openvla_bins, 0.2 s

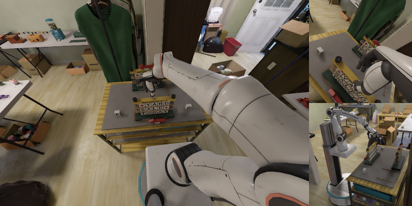R -29 -67 666, 1 65 76, -39 -70 60, 42, tips 22 35 176, 34 98 178, 9 98 178, -14 57 94, -30 55 84. Base. Head -6 53. Camera 798, 0 -60 -80

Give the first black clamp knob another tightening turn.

145 126 130 127 113 105 79 128 128 128 128 128 128 128 128 128 128 128 128 128 128 128 128 128 128 128 128
